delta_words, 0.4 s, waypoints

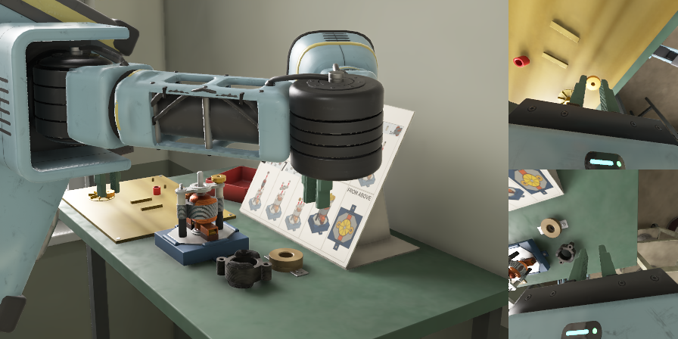R 96 338 1019, 0 100 0, 53 0 -85, 22. L -307 455 1423, 1 100 0, -64 0 -77, 25. Base. Camera 500, 0 28 96, 100 0 0

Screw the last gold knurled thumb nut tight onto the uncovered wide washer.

R right 0 L right 41 up 90 near 50 ccw 30 close 10 B500500500
